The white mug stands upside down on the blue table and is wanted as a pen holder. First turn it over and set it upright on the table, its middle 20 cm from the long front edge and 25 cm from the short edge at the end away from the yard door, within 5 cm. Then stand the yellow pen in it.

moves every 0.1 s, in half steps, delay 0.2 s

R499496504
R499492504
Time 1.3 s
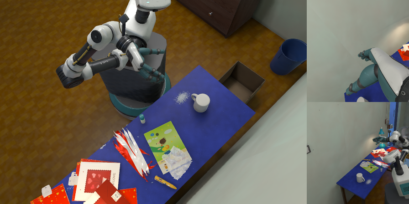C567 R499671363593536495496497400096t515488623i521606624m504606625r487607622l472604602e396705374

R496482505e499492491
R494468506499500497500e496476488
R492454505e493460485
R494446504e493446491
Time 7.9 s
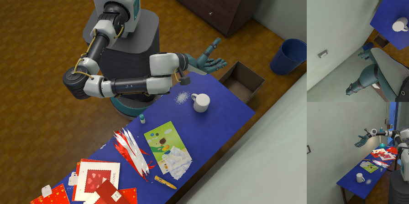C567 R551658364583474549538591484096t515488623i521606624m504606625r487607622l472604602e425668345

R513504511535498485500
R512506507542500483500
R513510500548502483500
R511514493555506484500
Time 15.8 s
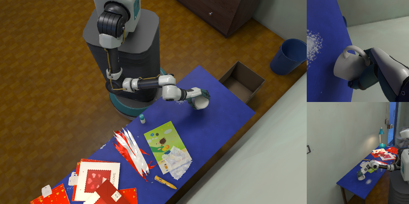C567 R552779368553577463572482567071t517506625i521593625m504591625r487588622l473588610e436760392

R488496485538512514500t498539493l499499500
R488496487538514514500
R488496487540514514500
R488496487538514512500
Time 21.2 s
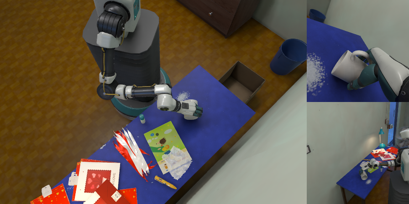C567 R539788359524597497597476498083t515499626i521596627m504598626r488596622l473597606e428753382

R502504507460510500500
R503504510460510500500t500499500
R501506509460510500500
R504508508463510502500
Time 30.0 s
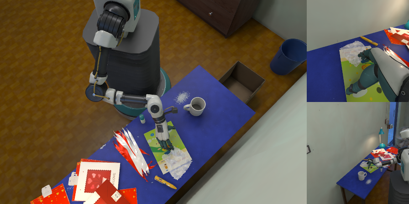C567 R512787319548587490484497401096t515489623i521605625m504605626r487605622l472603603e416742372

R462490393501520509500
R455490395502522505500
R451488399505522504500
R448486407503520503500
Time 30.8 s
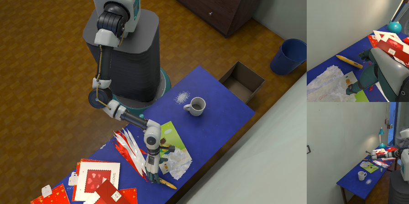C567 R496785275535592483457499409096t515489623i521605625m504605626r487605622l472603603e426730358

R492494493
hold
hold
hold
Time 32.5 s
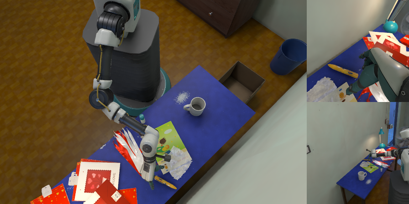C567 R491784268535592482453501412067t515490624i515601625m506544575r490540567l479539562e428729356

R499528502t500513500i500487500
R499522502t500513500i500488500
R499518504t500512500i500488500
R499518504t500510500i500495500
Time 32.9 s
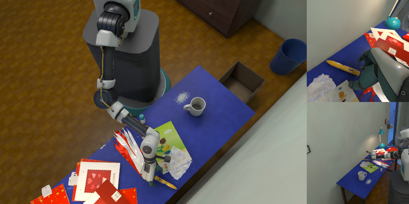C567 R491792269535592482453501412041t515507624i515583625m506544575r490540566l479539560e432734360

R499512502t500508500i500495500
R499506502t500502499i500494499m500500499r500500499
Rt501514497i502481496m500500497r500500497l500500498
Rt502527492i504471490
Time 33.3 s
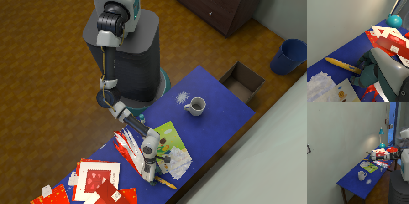C567 R491797269535592482453501412023t515520624i515573625m506544575r490540566l479539560e434737361

Rt502528491i504475490m500500497r500500497l501500497
Rt499492502i498514503m500500502r500500502l500500502
Rt499493502i498510503l500500502
Rt500498501i500502502m500500501r500500501l500500501
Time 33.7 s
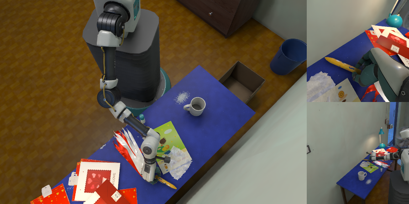C567 R491797269535592482453501412003t516532622i516557622m507544572r490540564l479539557e434737362

Rt500506499i501492499m500500497r500500497l501500497
Rt501508499i502490498
Rt501507499i501493498m500500497r500500497
Rt500505499i500496499m500500497r500500497l501500498
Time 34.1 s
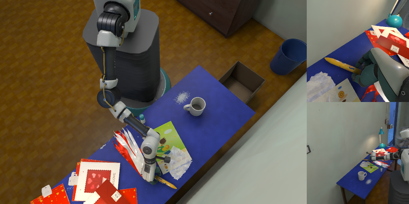C567 R491797269535592482453501412008t515529623i516561624m507544573r490540565l479539558e434737362

Ri500496499m500500497l500500498
Rt500505499i500495499m500500497r500500497l500500498
R502482507499498504500m500500497r500500497l500500498
R511456517496494511500t500506499i501494499m500500497l500501498
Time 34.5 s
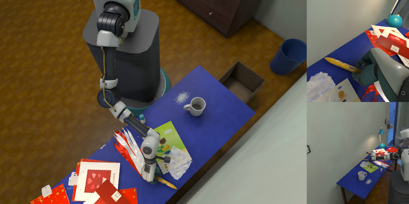C567 R491797269535592482453501412005t516532623i516559624m507544569r490540561l479539555e434737362

R521434531495488519500m500500497r500501498
R528434546494482528500m500500497l500501499
R533440556494480534500t501508498i501492497m500501498l500501499
R539450563493480538500t501510497i501490496r499501499
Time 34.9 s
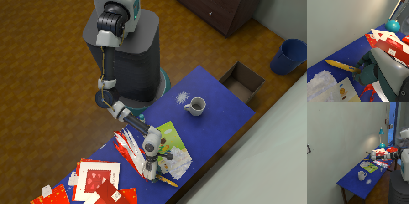C567 R493791271529594482456496410004t515532624i516559625m507544565r490540558l479540553e432735360

R544450567491480537500t501512497i502488496l500501499
R545450569492478535500t501514496i502487496r500501499l500501499
R551446571492478535500t502516495i503485495r500502499
R556442575492480535500t502517494i503483493
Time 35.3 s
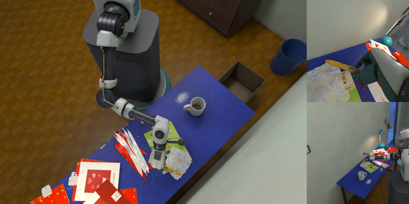C567 R498782281511597480469484406004t515532624i516558624m507545563r490541557l478541552e434738362

R561438579492480535500
R562434582493482536500t502518494i503481492
R564434583494484534500
R566436583496486535500
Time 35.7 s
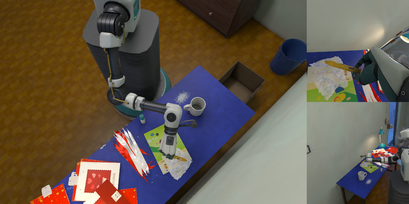C567 R509770297489596473490472404003t515533624i516558625m507545563r490543556l478542551e446747370

R563438584499486533500
R561438586500486534500t503516495i500484494
R558438587500486534500t504517494i500483493
R557442589502488535500t505519494i501482493
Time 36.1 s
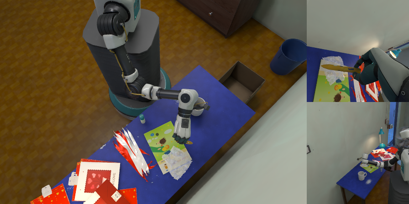C567 R521758312470590469507469405003t514533624i519557625m507545563r490543556l478542551e467752383

R555448594504488537500t505516495i502484494
R552454597505488538500t503514496i502487495
R548464598507488539500t502508498i501492497m500500499
R544472597509488539500t501509497i502490496
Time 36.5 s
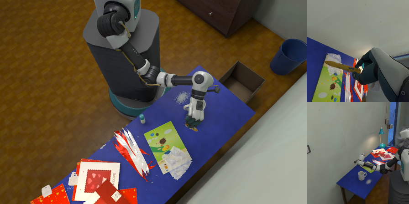C567 R532747329453582467522474406003t516533624i516558625m507545563r490543556l478542551e485750398

R538484596512488538500t500508498i501492497
R529494589512490536500
R523500578510492531500t500509497i501491497
R516502563508494526500t501508498i501492498
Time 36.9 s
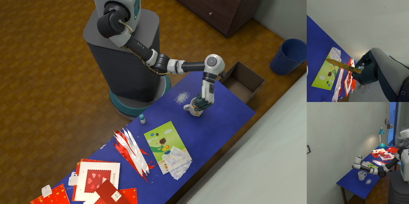C567 R540741348435569466535487407004t517532624i516558625m507545562r490543556l478542551e497746412

R510500542507496517500
R503498522
hold
hold
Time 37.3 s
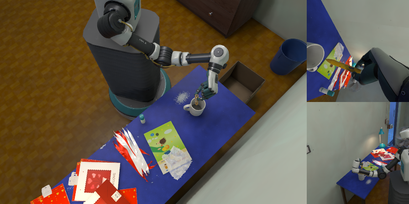C567 R543741361425558467540499409004t516532624i516558625m507545562r490543556l478542551e501743421

hold
R497508503504500489500
R495524502507500481500
R494558504507500481500
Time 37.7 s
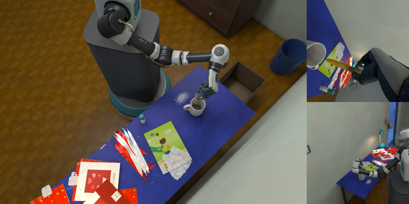C567 R543741362425558467540500409004t516532624i516558625m507545562r490543556l478542551e502743422

R497584503504500489500
R499594504
R499582502501500498500
R499564502t499508498
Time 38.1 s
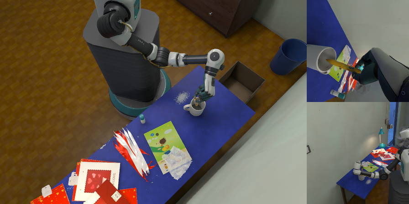C567 R543754362432566470540500409004t516532624i516558625m507545562r490543556l478542551e497747423

R497548501
R497538503
R499528504
R499516502
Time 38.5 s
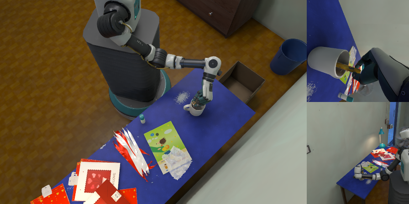C567 R543767362432567470540500408004t515532624i516558626m507545562r490543556l478542551e493750423

hold
hold
hold
R499494504t501506499i501493498
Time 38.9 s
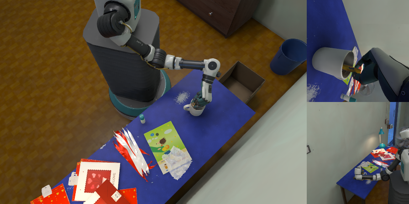C567 R543770362432567470540500408004t515532624i516558626m507545562r490543556l478542551e492751423

Rt500502499i500498499
R499492502t500499500i500501500
R501488503t500497500i500503500
R509464505t500495500i499505500
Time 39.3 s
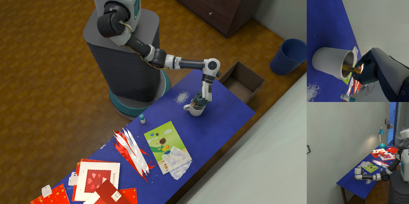C567 R543770362432567470540500409005t515532624i516559626m507545562r490543556l478542551e492751423

R517440511t500483500i499518500m500498503r500498503l500498504
R525416513t500478500i499525500m500499507r500498506l500499503
R526412516t500483500i500520500m500498508r500499504l501498506
R523418513m499499507r500500502l501500503
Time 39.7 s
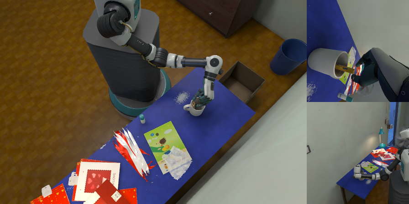C567 R545763363432567470540500409021t515521625i515571626m507544564r490542558l478541553e495749423

R517436511m499500506r500500502l500500503
R508464507l500500502
Rm500501502r500500502
Rr500500502
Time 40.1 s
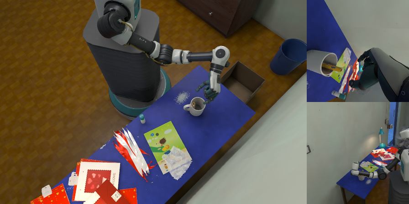C567 R550749365432567470540500409041t515508624i515586626m506543573r490541562l478540557e502743424

R497496501r500500502l501500501
Rr500500502
hold
Rr500499501l500499501
Rr500499501
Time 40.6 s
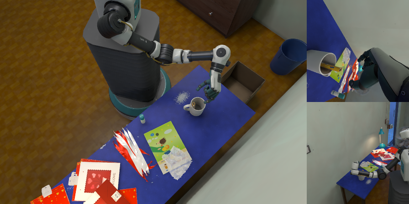C567 R550748365432567470540500409041t515508624i515586626m506543574r490541565l479540559e503742424

hold
hold
hold
hold
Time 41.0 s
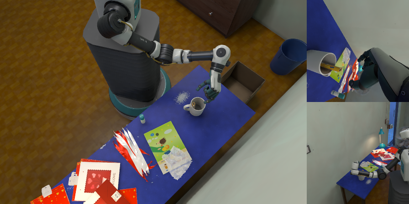C567 R550748365432567470540500409041t515508624i515586626m506543574r490540566l479539560e503742424

hold
hold
hold
hold
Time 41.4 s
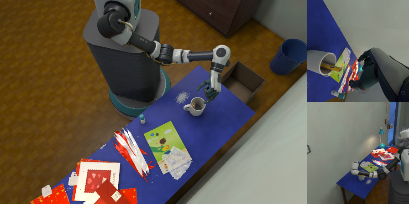C567 R550748365432567470540500409041t515508624i515586626m506543574r490540566l479539560e503742424

done
